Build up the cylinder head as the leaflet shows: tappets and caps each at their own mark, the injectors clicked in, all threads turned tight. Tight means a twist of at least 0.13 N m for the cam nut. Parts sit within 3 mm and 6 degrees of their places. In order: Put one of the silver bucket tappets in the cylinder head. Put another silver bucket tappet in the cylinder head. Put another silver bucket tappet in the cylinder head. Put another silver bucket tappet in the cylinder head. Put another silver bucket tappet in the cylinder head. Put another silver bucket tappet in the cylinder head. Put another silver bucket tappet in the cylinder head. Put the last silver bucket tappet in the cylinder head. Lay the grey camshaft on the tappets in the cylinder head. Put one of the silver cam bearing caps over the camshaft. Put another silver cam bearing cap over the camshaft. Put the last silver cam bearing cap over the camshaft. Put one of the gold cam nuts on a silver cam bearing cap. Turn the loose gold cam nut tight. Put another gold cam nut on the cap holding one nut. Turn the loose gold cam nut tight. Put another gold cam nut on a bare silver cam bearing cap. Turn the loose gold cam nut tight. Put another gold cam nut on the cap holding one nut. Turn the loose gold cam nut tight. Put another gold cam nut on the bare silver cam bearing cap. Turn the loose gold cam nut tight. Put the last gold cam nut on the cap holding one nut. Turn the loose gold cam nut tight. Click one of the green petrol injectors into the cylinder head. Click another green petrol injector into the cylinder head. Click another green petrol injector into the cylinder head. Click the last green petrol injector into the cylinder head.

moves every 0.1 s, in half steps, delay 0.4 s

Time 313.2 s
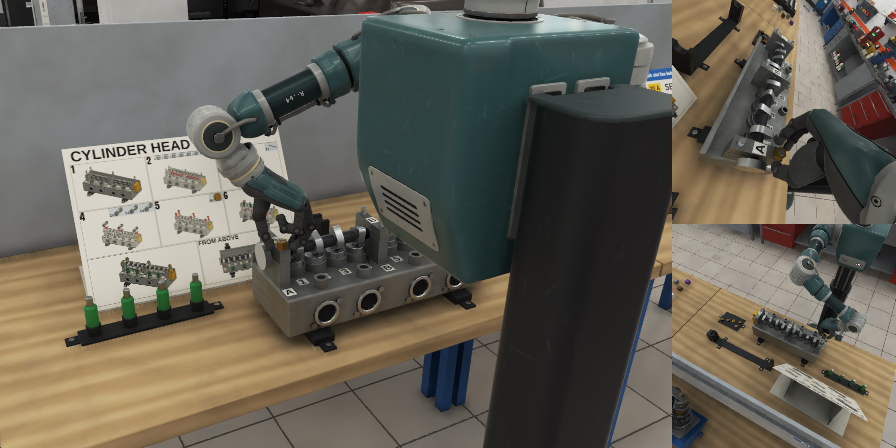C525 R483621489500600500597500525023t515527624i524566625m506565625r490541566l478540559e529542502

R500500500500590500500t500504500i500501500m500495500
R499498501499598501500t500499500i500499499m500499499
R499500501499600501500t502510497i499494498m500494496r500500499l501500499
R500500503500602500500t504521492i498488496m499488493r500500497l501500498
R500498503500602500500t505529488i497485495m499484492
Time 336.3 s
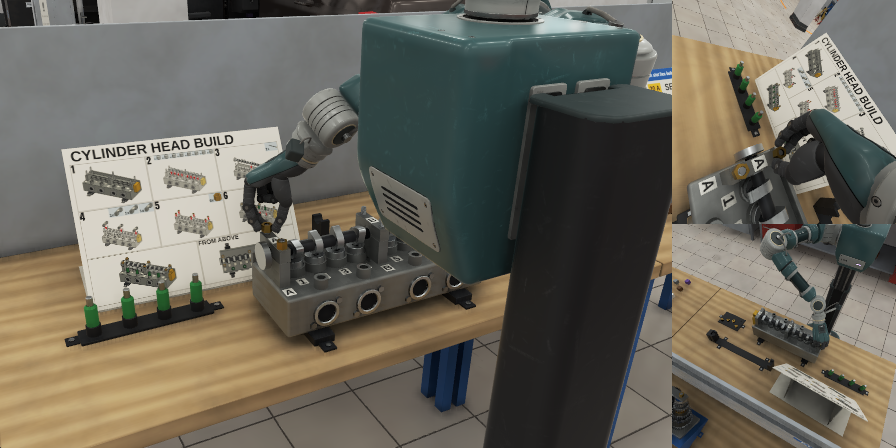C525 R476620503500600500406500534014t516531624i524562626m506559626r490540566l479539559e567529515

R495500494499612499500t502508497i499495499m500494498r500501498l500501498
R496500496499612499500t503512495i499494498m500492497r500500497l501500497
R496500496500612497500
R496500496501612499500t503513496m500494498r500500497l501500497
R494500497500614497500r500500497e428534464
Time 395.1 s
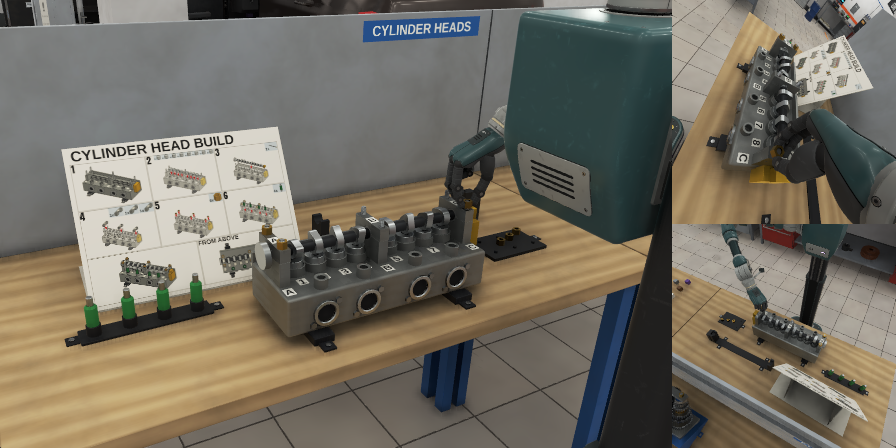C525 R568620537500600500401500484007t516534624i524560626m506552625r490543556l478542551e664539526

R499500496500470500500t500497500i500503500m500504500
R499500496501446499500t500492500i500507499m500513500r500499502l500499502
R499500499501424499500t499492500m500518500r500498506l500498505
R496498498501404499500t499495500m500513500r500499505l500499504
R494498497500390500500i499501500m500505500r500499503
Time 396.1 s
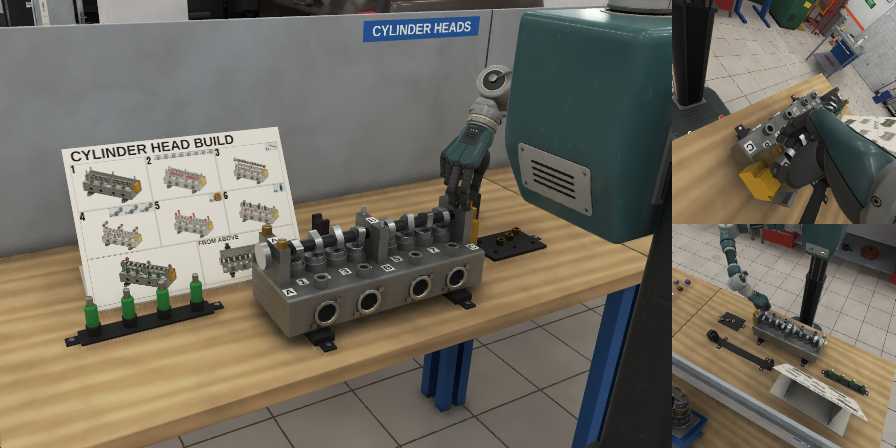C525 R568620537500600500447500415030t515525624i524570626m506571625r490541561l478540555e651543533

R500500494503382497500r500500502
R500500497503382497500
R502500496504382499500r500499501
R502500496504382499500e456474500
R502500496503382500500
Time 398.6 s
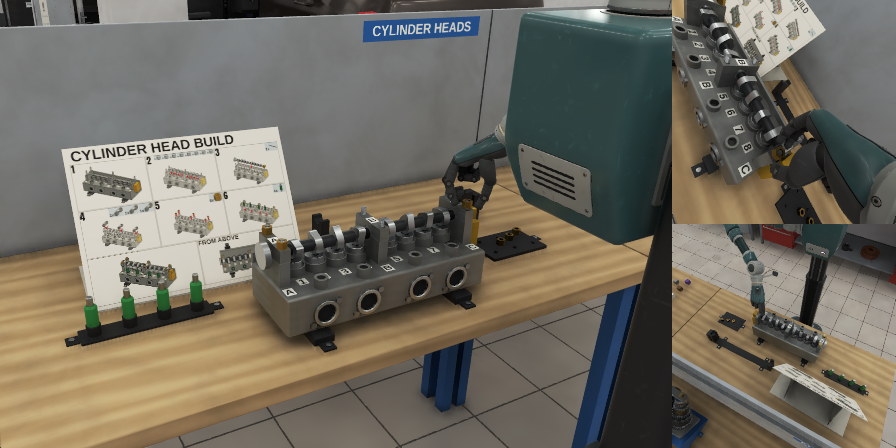C525 R568620537500600500411500545029t515525624i523569626m506569625r490540566l478539560e664535526

R502500490e509512495
R502500490500506500500t500505500i500494500m500496500e510520493
R500500494500506500500t500504500i500494500m500496500e509520495
R499498496500510500500t500504500i500494500m500496500e506512497
R500498497500516500500t500504500i500499499m500496500
R500500497500530500500t500504500i500500499m500496500
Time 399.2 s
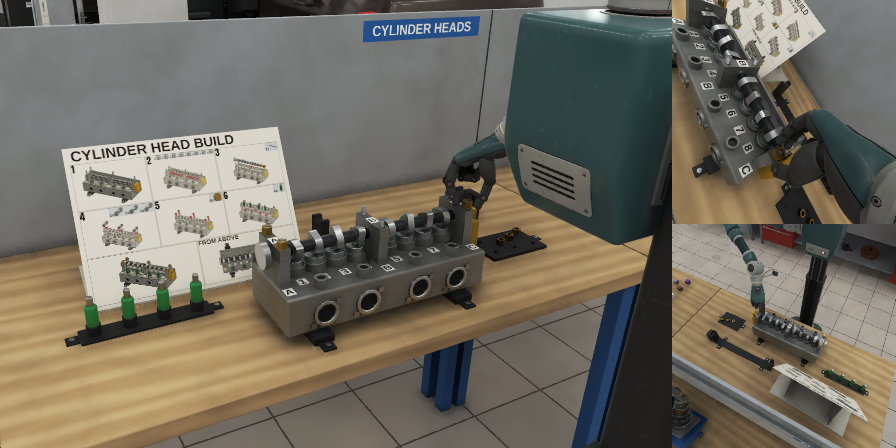C525 R568620537500600500411500546025t515527624i523567626m506568625r490540566l478539560e665536525

R502500496500550500500t500504500m500495500
R499500496500576500500t500502499i500495499m500500499
R497500494500598500500t500506498i499492499m500499499r500500498l500500498e434526537
R495500494500610500500t501510496i498490497m500497498r500500497l501500497e405524548
R496500496499612499500t502511496m500495498e389520546
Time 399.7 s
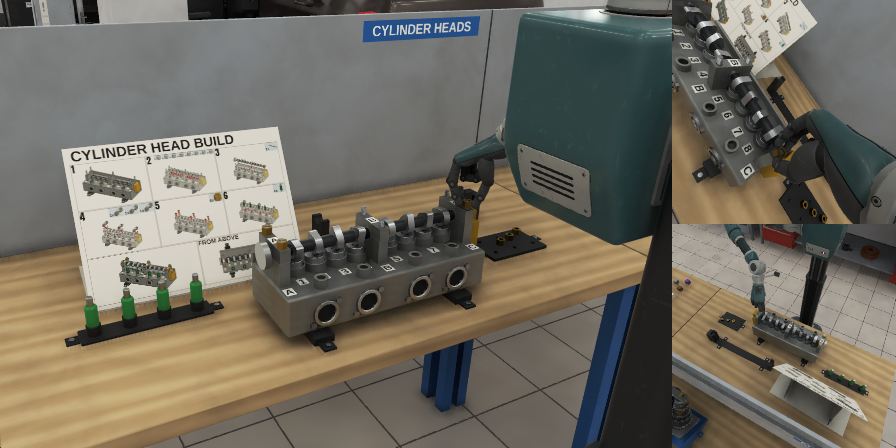C525 R569620536500600500418500557014t515533625i524562626m506561625r490540566l478539560e666540525

R497500494499612499500t504511496i498491497r500500497l501501497
R497500494499614499500i499492498r500500497e394528527
R497500494499614499500l501501498e396500523
R497500494499612499500r500500497l500500498e397466519
R496500496499612499500e403440514
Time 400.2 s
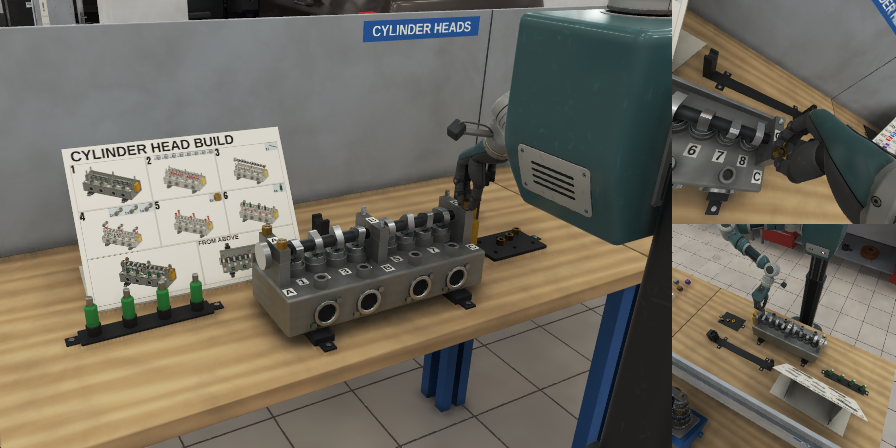C525 R569620536499600500486500599010t513535624i524560625m506559624r490540563l479539557e648546534

R496500496497614497500t504511497r500501497l500500498e416436507
R497500497497614500500
R497500497497614500500
R499500499497612500500i498491497r499501499l500501499
R499500499497612500500e493480501
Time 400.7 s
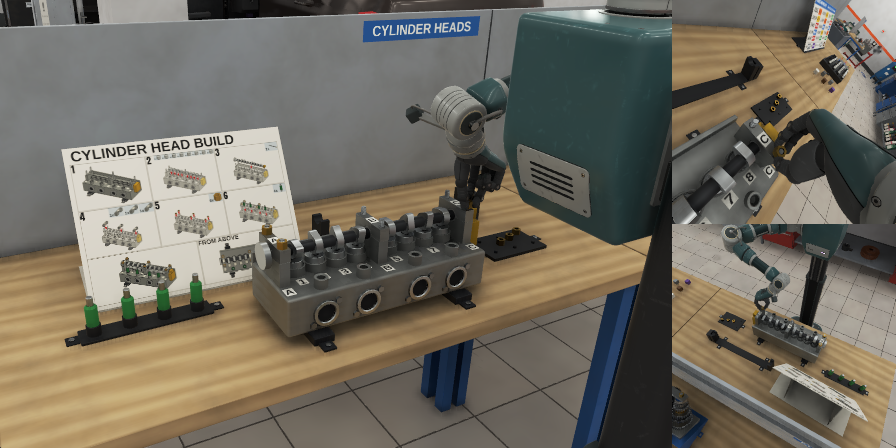C525 R568620536499600501574500568009t514535623i524560626m507559624r490540559l479540554e622543539

R499500499499612501500
R499498499501612501500t503512496m499499500r500501499l500501499
R500498500499612501500
R500498500499612501500t503511497r500501499
R501498499499612501500t504512496r500501499
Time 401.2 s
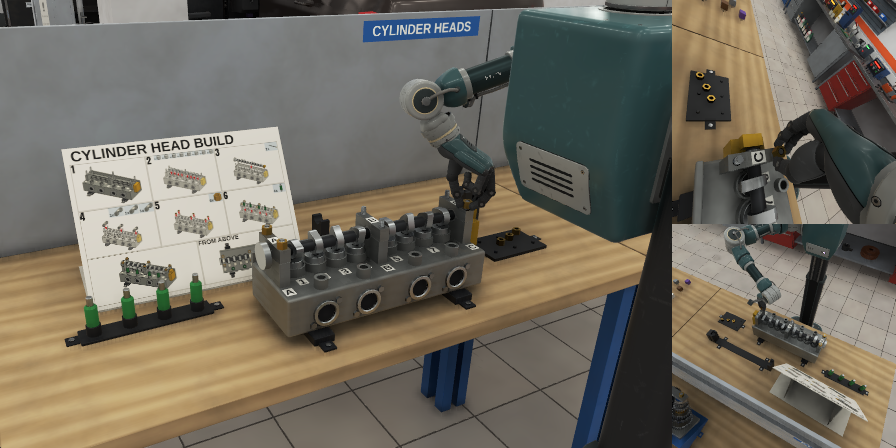C525 R568620536500600500597500476009t515534624i524560626m507558623r490541557l478541552e616541539

R501498499499612501500i498491497
R501498499499612501500
R503496497500612500500
R503496497501612501500
R503496497501612501500
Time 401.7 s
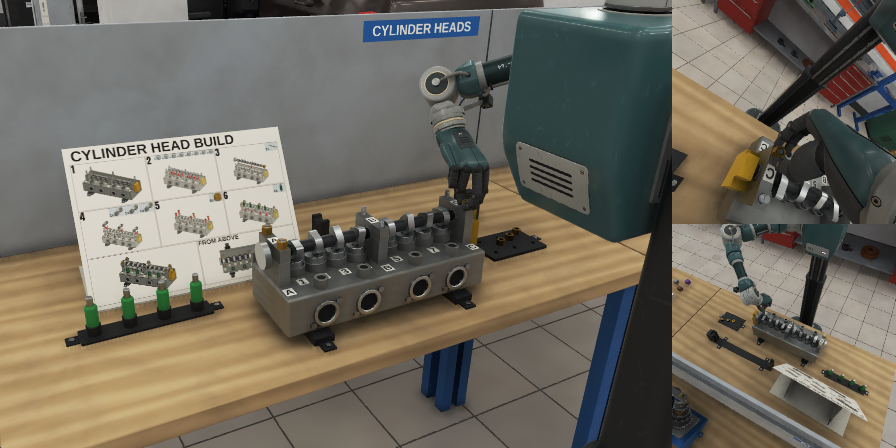C525 R568620536500600500534500406009t515534624i524560626m506558624r490542556l478542551e627543539

R503496494501612501500
R503496494500610503500
R503496494500598503500e565476467
R500496494501582501500
R499496493501550501500
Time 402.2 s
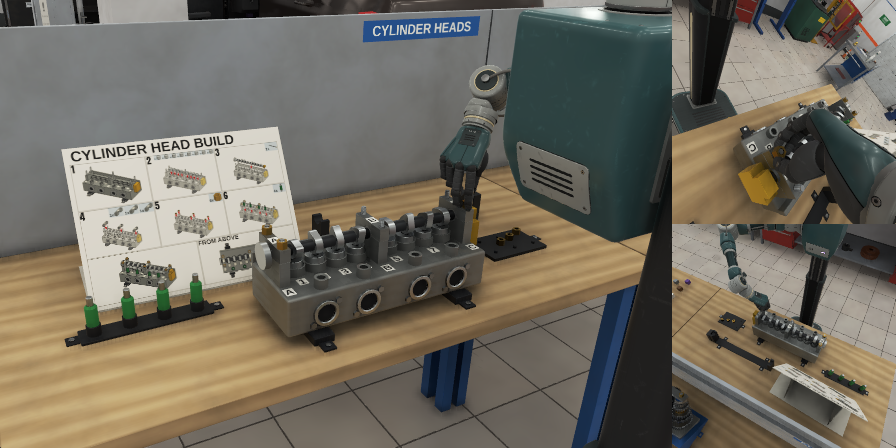C525 R568621537501600500441500419009t515535624i524560626m506558624r490543556l478542551e651543533

hold
hold
hold
Rt502506499i499495499m500499500
R497496494501496499500t500501500i500501500m500500501
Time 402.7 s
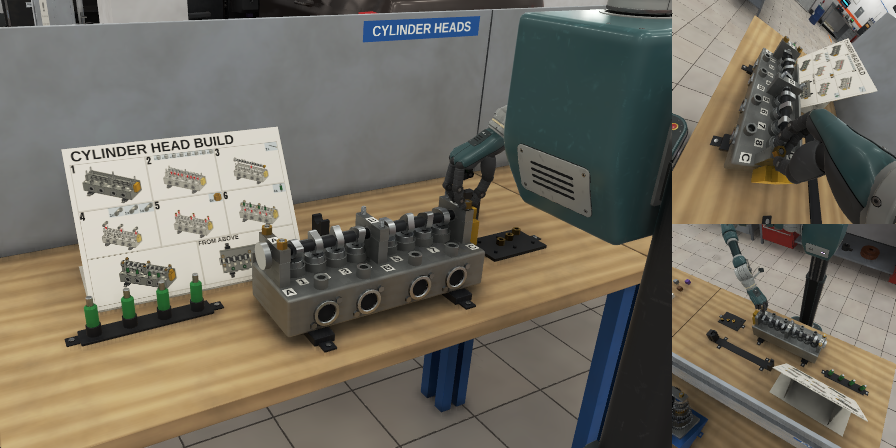C525 R569621537501600500402501481009t515535624i524561626m506558624r490543556l478542551e664539526

R497496494501494499500t500499500m500501500
R499496496501490501500t500499500i500502500m500502500
R499498496501482501500t501498499i500502499m500503499
R499500496501470499500t501498500i500503500m500503500
R497500497501446499500t501492500i500508500m500508500r500500503l501498502
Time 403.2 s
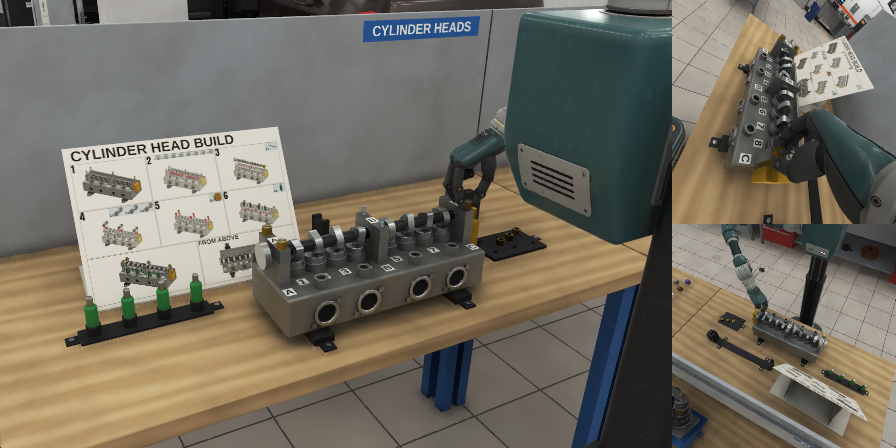C525 R569620537500600500401500483011t514534624i524562626m506559625r490543556l478542551e664539526

R497500497501424499500i499506500r500499504l501497503
R496500498500404500500m501506501r500498507l500499504
R497500497501390499500r500499504l500499503
R496500496501384499500r500500504
R496498496501382499500r500500502l500500502e400500533
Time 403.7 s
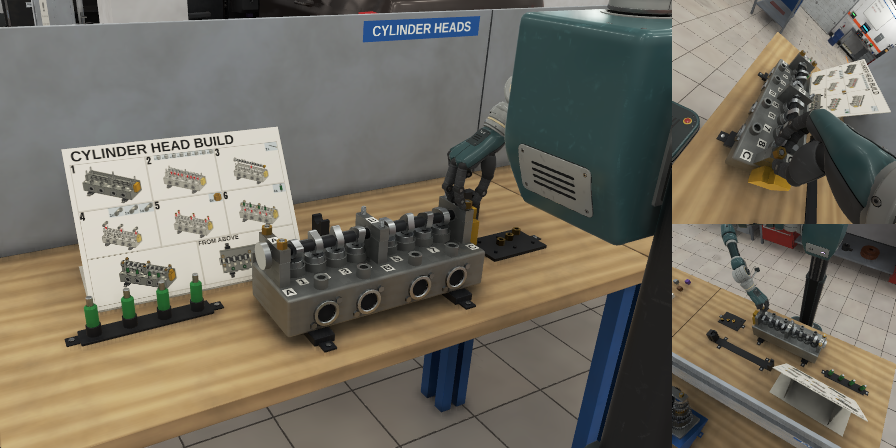C525 R569620536500600500410500456022t515529624i524567626m506565625r490542557l478541552e662540527

R499500496501382499500r500500502
R499500496501382499500r500500502l501500502
R499500496501382499500r500500502l501500502
R500500497504382499500
R502500496504382499500r500499501l500500502e431482505
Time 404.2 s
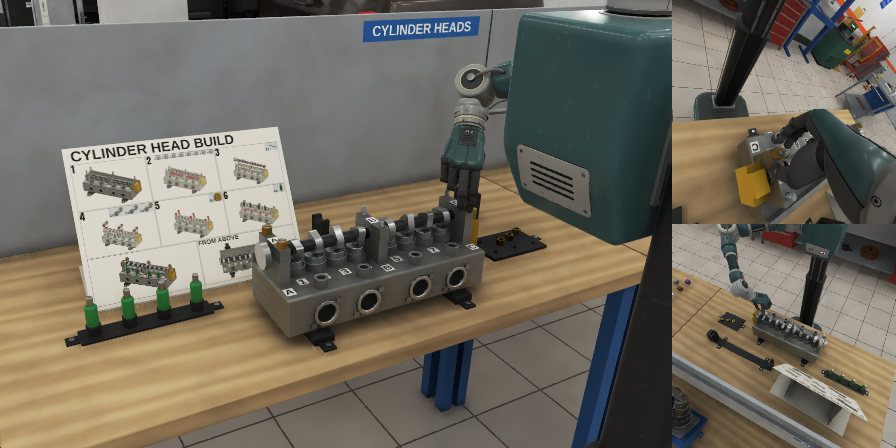C525 R568620536500600500485500401029t515525624i523569625m507569625r490541563l478539556e642544536

R502500496504382499500
R502500496504382499500
R502500496503382500500
R502500496501382499500
R500498497501384499500e487468498
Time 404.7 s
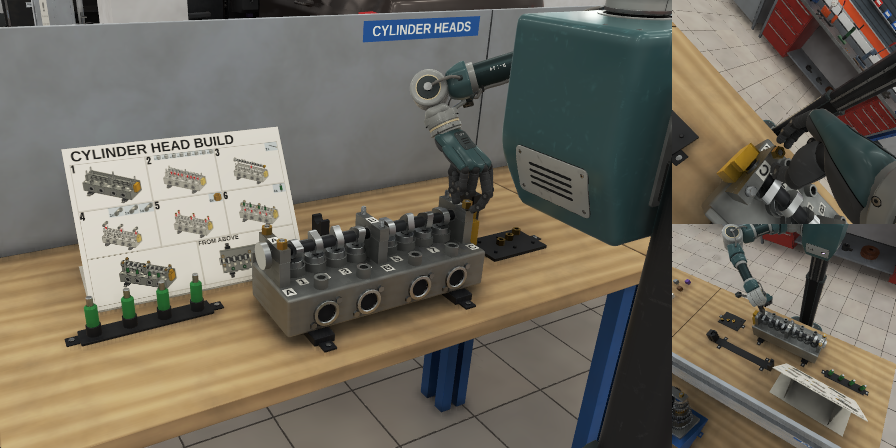C525 R568620536499600499569500428029t515525624i523569625m507569625r490541566l479539559e621542539

R500500497503384500500
R500498497503384500500
R502500496501384499500
R502498496501384499500
R500498497503382500500e582490494
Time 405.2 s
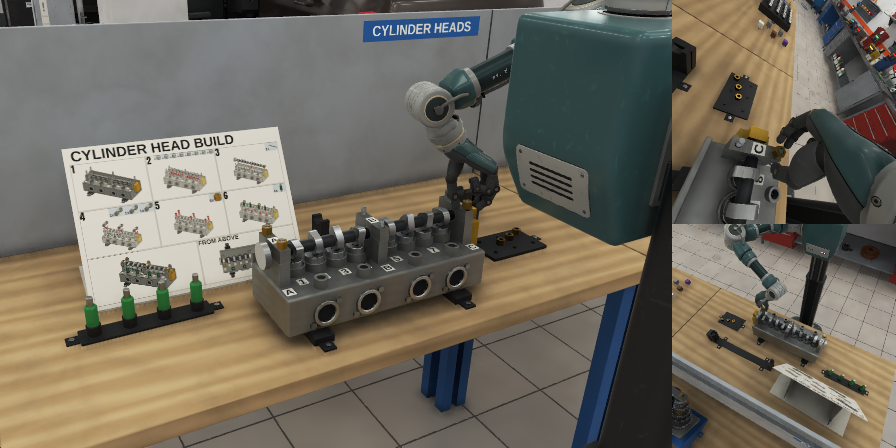C525 R568620536500600500595500532029t515525624i523569625m507569625r490540566l479539560e614536539

R500498497501382501500e615508488
R501500499501384501500e645530477
R501498499501384501500e659546459
R501498501503384500500e649534449
R501496504503386500500
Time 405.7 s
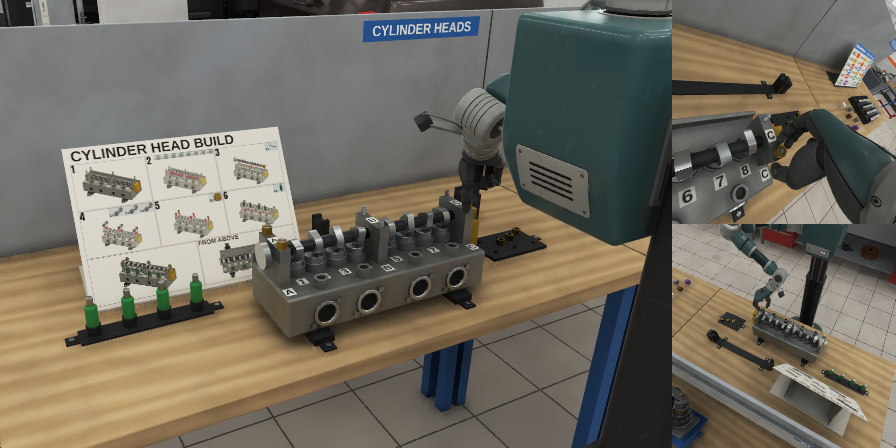C525 R568620535500600500532500595029t515525624i523569625m507569625r490540566l479539560e625529539

R498498504503396500500e584504455
R497498503503414503500e558506465
R499500501500448503500
hold
hold
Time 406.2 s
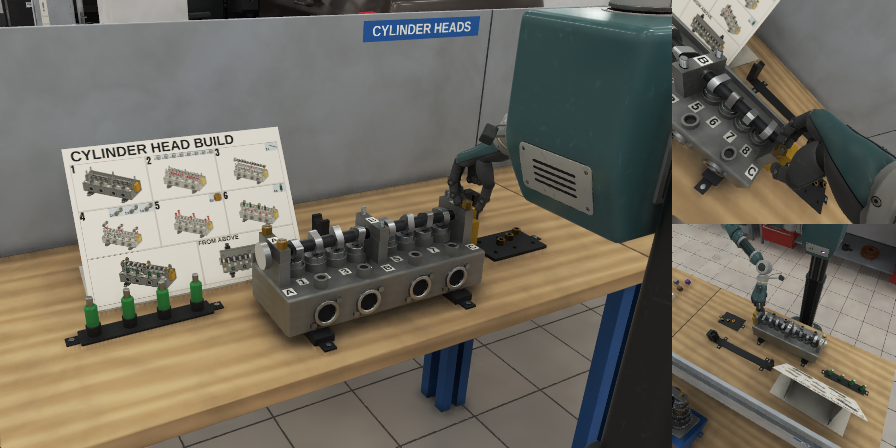C525 R569620535501600500429501571029t515525624i523569625m507569625r490540566l479539560e658535530

hold
hold
hold
hold
hold
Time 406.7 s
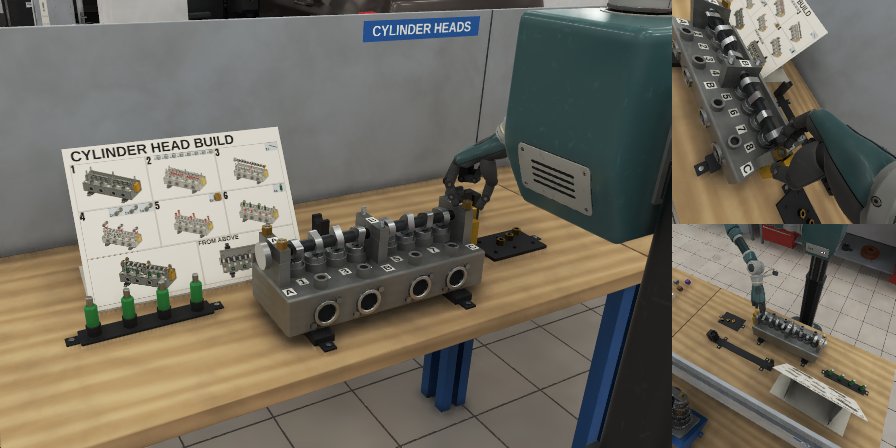C525 R569620536500600500411500545029t515525624i523569625m507569625r490540566l479539560e664535526

hold
R499500499500502500500t500504501i500495500m500495500e507512496
R499500499500504500500
R499500499500506500500t500504500i500495500m500494500
R499498499501506501500t500506500i500495500m500494500e507512496
R499500496501510501500i500495500m500494500
R500500497500516500500t500505500i500495500m500494500
R499500496500530500500t500505500i500499500m500494500
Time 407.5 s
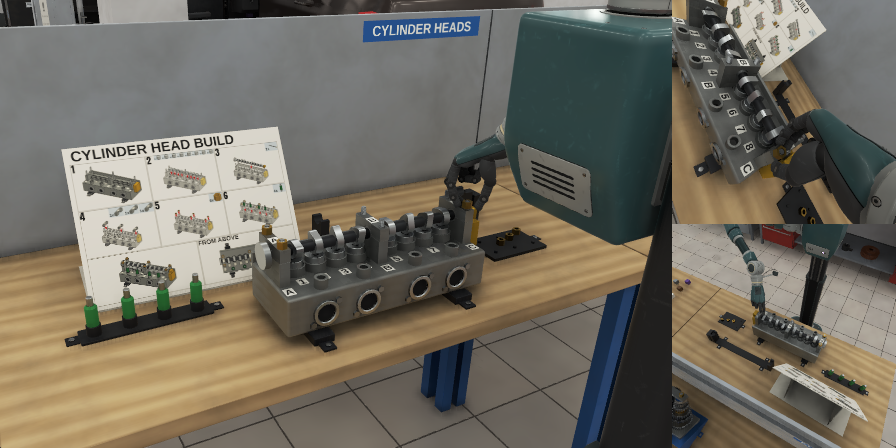C525 R569621536500600500412500547022t515528625i523565626m507565625r490540566l479539560e665537525

R500500494500548500500t500502499i500498499m500499499
R500500494499576499500t501507498i499496499m500498499r500500499l500500499
R497500494499598499500t502511496i499493498m499496497r500500497l501500497e431528537
R496500493500610500500t502512496i499491497m499493497e405520548
R497500494500614500500r500500497e391522544
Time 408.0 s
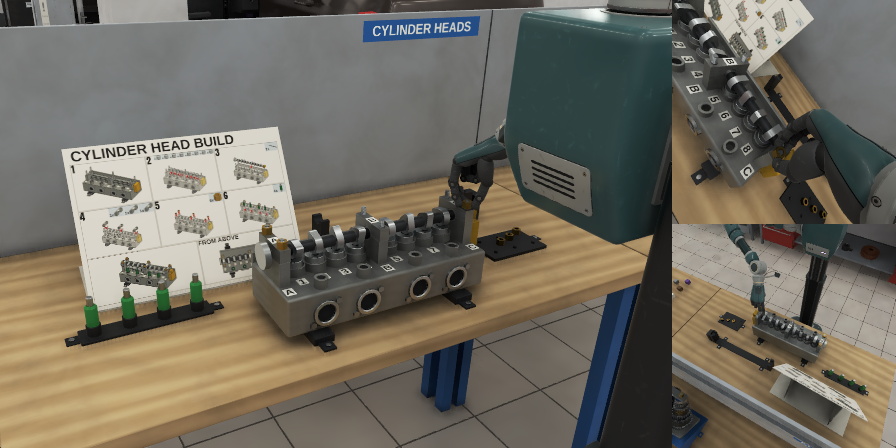C525 R569621536500600500421500561011t515533625i524561626m507558626r490540566l479539560e665539525

R496500496500614500500t503512496r500500497l501500497
R496500496499614499500e394528527
R495500494499612499500t504513496i498493498r500500497e396502523
R495500494499612499500r500500497l500500498e395466519
R496500496499612499500e406442514
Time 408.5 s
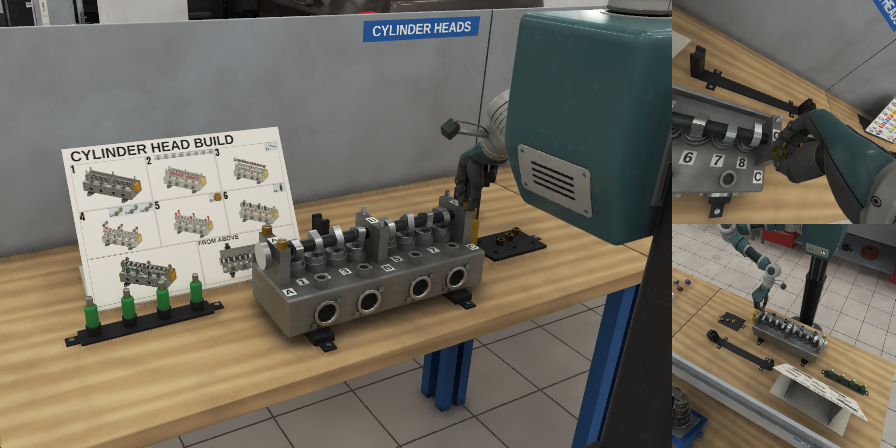C525 R569621536499600500496500600008t514535624i524560625m506557625r490540563l479539557e648546534

R496500496499614499500
R496500498497614500500r500501498l500501498
R496500498497614500500
R497500500497614500500
R497500500499614501500i498492497r499501499l500501499e479440504
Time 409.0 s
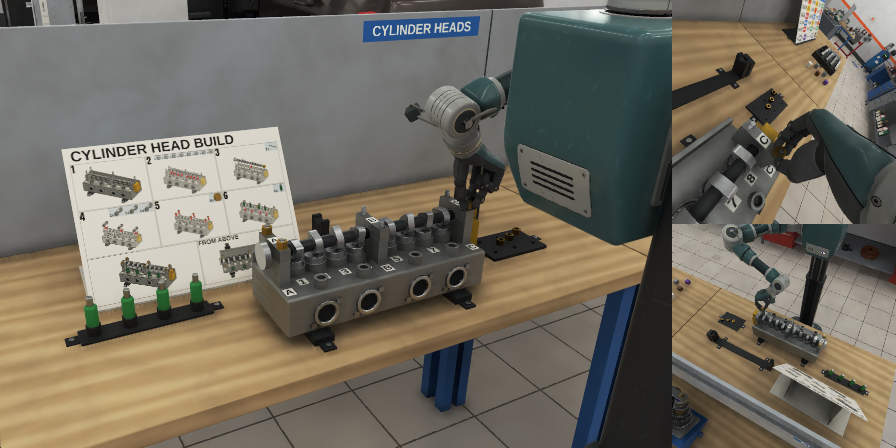C525 R568620536500600501580500560008t514535624i524560625m506557625r491540559l479539553e622543539

R497498500499614501500
R499496501500614500500m500497499r499501499
R500498500497614503500
R501498501499614501500
R501496501499614501500t509512497i499491498r500502499l500501500
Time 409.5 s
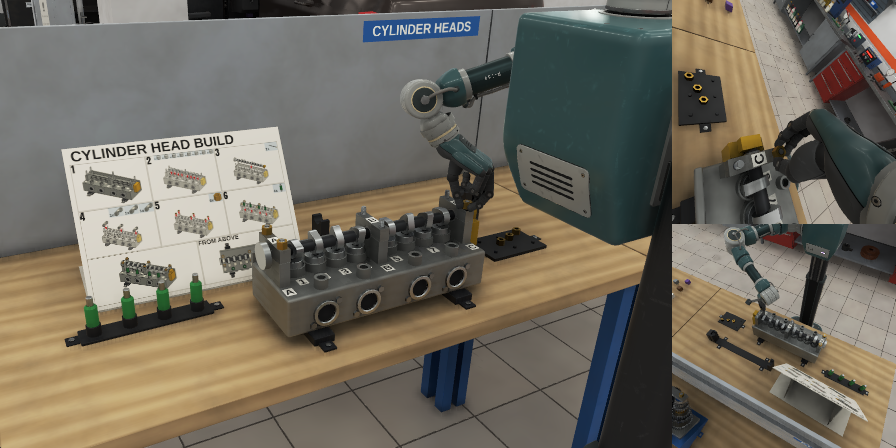C525 R568621536500600500594500467008t514535624i524560625m506556625r490541557l479541551e616544539

R503496503500614500500
R504496502500614503500t511511497i499491497
R506498500500614503500
R506498500499614501500
R506498497499612501500
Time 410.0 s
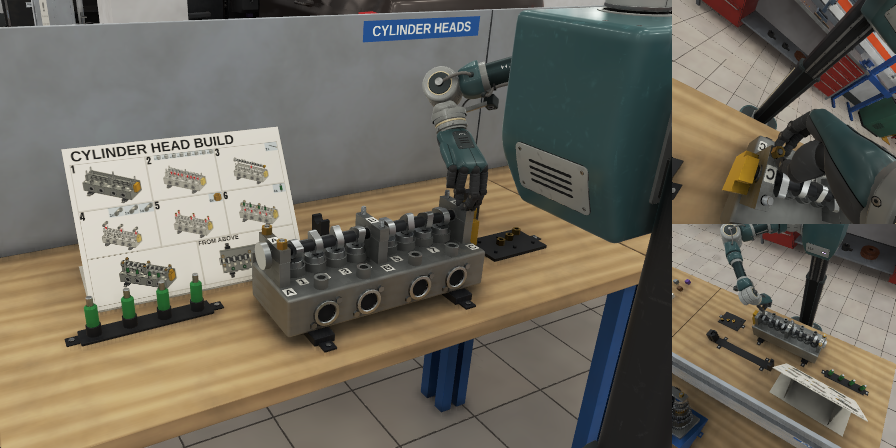C525 R567621536500600500525500403006t511536623i524560626m506555624r490542556l478542551e627543539

R506498497499612501500t509511496i497489496m500498499
R506496495499610501500
R504496493500600500500e563474468
R503496492501584501500
R500496492500550503500i499489497
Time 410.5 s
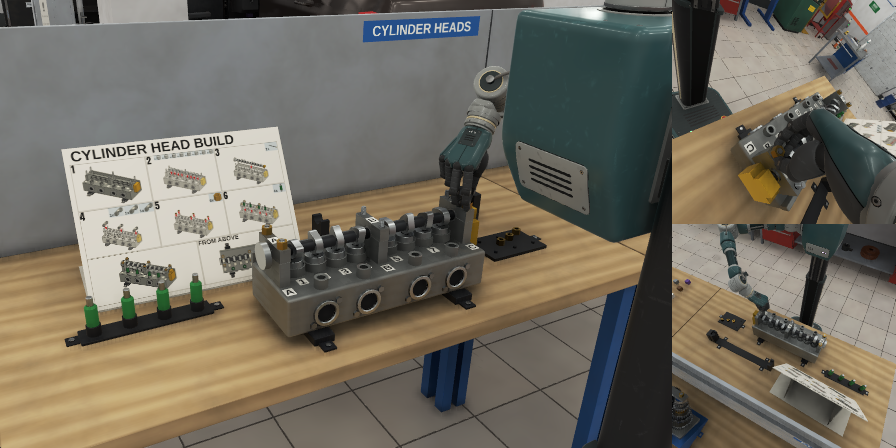C525 R568621537500600500434500425006t513536624i524561626m506555624r490543556l478542551e650544533

hold
R500496492500502500500t506511497i498487496
hold
R499498490
hold
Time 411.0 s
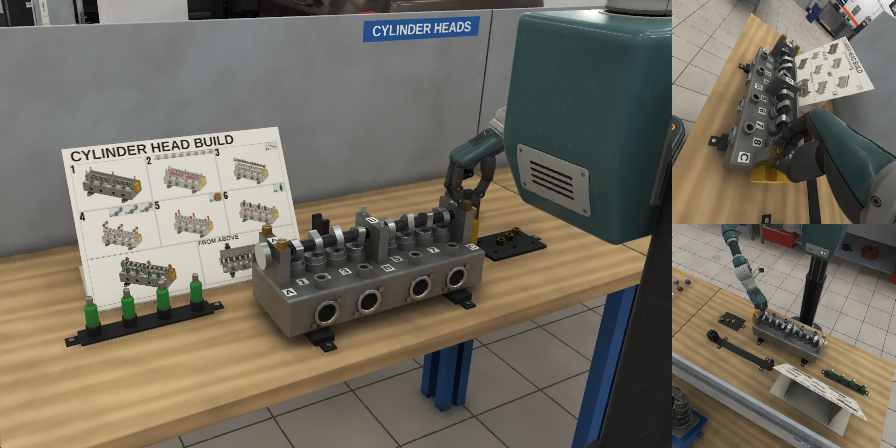C525 R569621537500600500401500484007t515536624i524562626m506555624r490543556l478542551e664539526

Rt503506498i499494498m500499500
R500498492500498500500t500501500i500501500m500501500
R500498492500496500500t500499500
R499500493500494500500t501499500i500502500m500502500
R497502494500486500500t501498500i500502500m500502500
R499502496501476499500t501498500i500503500m500502500
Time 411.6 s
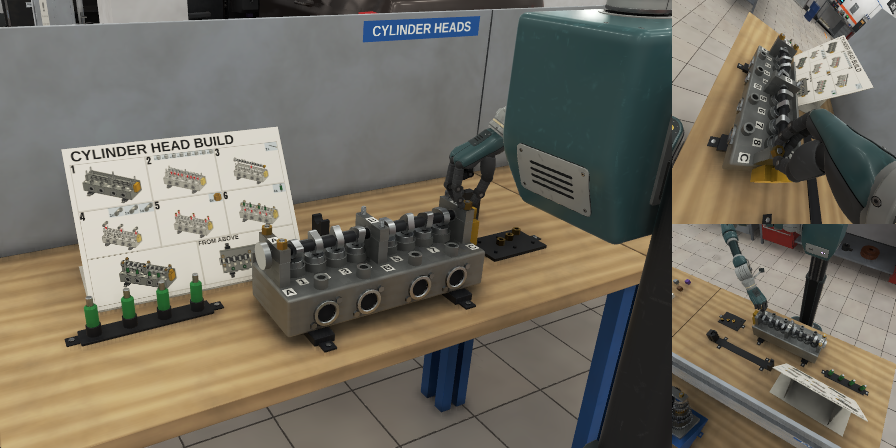C525 R569621537500600500401500484008t515535624i524562626m506555625r490543556l478542551e664539526

R497500497501458499500t501491500i500507500m500510500r500498504l500499503
R497500497501436499500t500491500m500513500
R496500498501414501500t500493500i500503499m501513500r500498507l501498506
R497500497501396501500m500504500r500500504l501499503
R496500496501386499500m500499500r500500504e410512538
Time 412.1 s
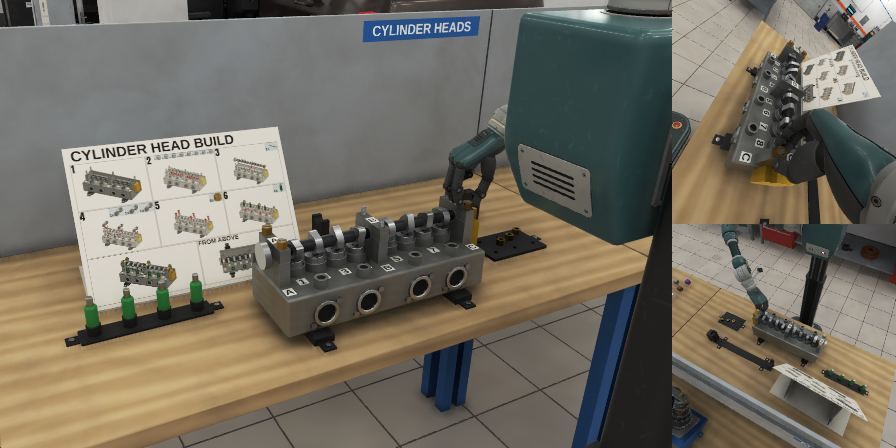C525 R569621537500600500404500472015t515532624i524565626m506559625r490543556l478542551e663540526

R496498496501382499500r500500502l500500502
R496498496501382499500r500500502
R499500496501382499500r500500502e402498523
R499500496503382497500l500500501
R497500494504382499500t496502500r500499501
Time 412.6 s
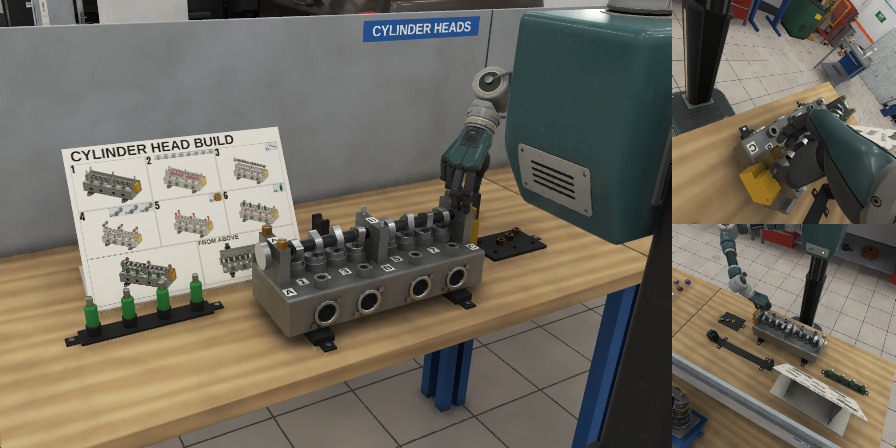C525 R568621536500600500455500411030t515524624i524569625m506570625r490541563l478540556e649544533

R495500494503380500500t492502499r500499501l501500501
R493500493503380500500t488502499e432482503
R490500490501380499500t486500500l501499501
R489500485501378499500t481497501
R496502493503380500500t491497500
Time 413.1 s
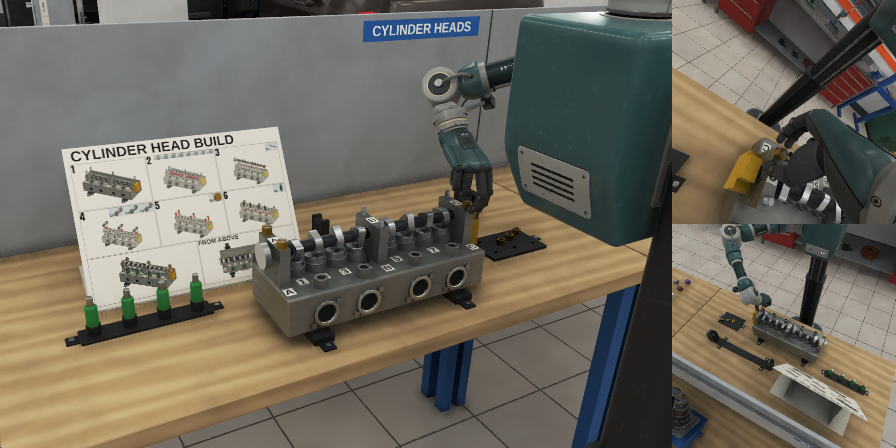C525 R569621537500600500552500415030t526524624i524569625m506570625r490541565l478540558e626543539

R504500499503382500500t498498500
R507498502503382500500t502499500e501468499
R503500497501382499500t504500500
R500498497501382499500
R499498496501384499500e542462499
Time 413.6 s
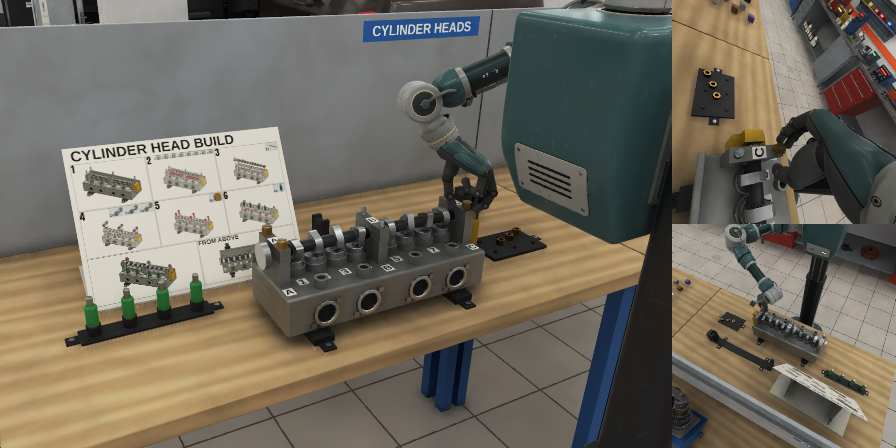C525 R567621535500600500600500502030t511524624i524569625m506570625r490540566l479539559e614539539

R502498496501384501500e569478495
R502498496501384501500e605506492
R501498499501382501500e636528482
R497498500501382501500e650540467
R490498498501382501500i502496499e650540453
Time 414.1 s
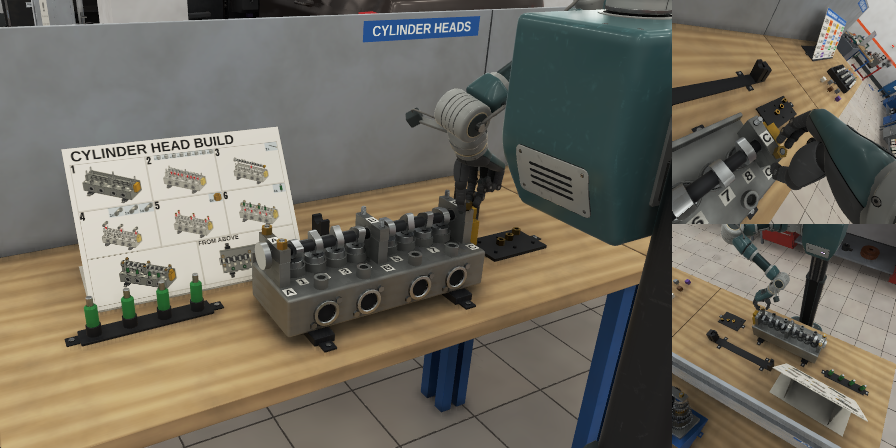C525 R568621536500600500550500586030t515524624i524569625m506570625r490540566l479539559e619531539

R485498495501380501500i502495499e625512449
R481498491501384501500e594496454
R477496484500396503500i505495500e571500461
R475496477497422506500i507497500e543506473
R478498474497458506500
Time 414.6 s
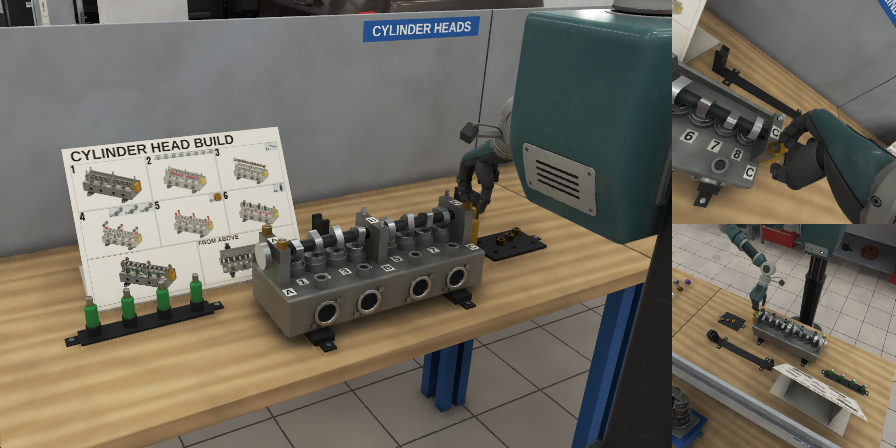C525 R572621537502600500456501590031t515524624i519572625m506570625r490540566l479539559e651535533

Ri502502500
Ri500503500
hold
hold
hold
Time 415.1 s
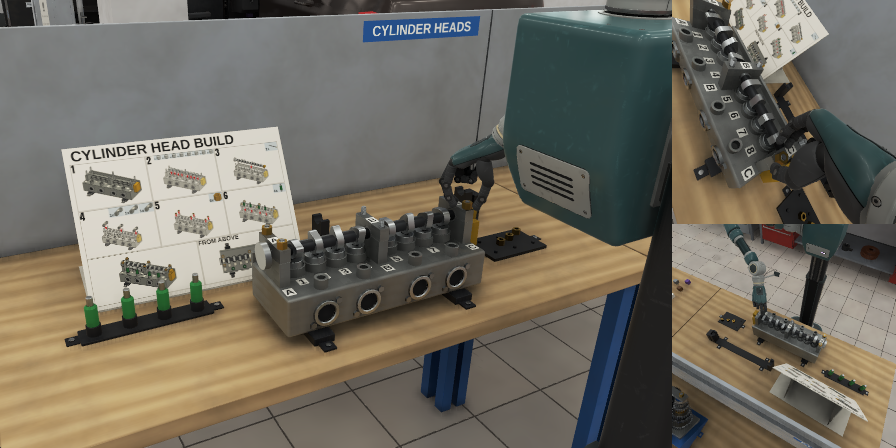C525 R567621535500600501411500545028t515524624i524567625m506569625r490540566l479539559e663535526

R499500496500502500500t500504500i500497500m500496500
R502500496500504500500
R503500497500506500500m500496500e509512495
R501498499500506500500t500503500i500497500m500496500e509514495
R500498497500510500500t500503500i500497500m500496500e507516496
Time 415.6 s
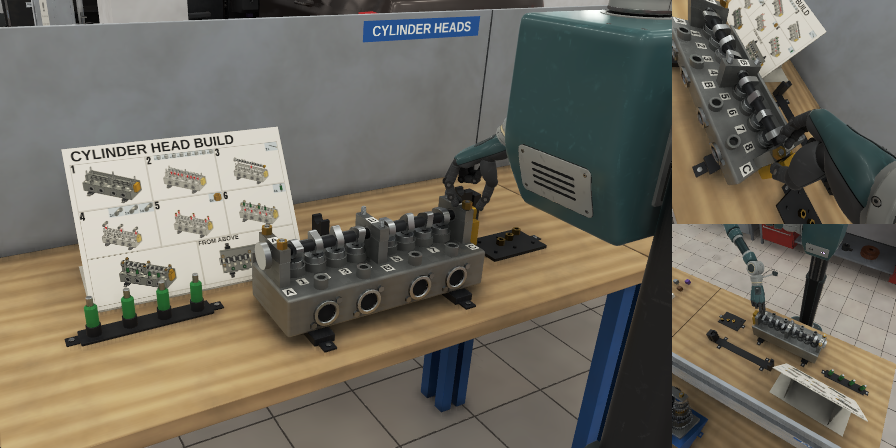C525 R569621536500600500411500546030t515524624i524569625m506569625r490540566l479539559e665535525

R499500496500514500500m500496500
R499500496499530499500t500503500i500497500m500495500
R499500496499550499500t500503500i499501500m500495500
R499500496500576500500m500496500
R499500496500598500500t500503500m500495500e437530535
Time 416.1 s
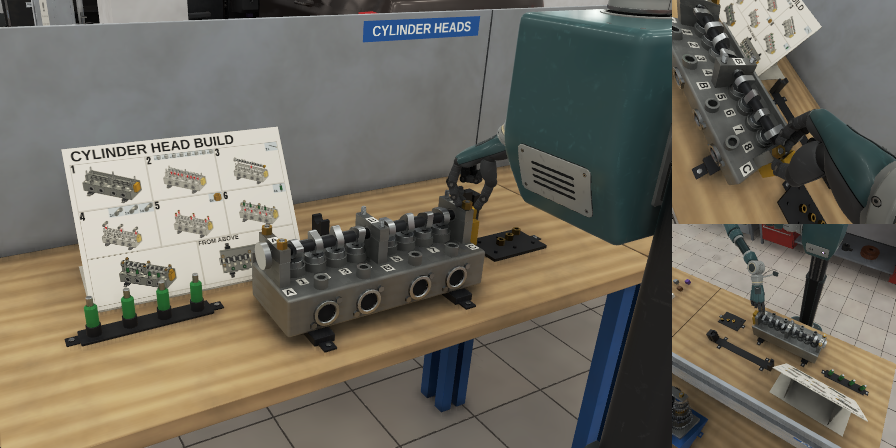C525 R569621536499600500414500551019t515530624i524565625m506563625r490540566l479539559e666538525

R497500494500610500500t499503500m501500500e406522546
R497500494500612500500i500502501
R496500496499614499500t501503499i500499500m500498499e390528537
R496502496499614499500t503511496i500495499m499493497r500500497l500500498
R497502497499612499500t503519493i499491497m499490495e396514520
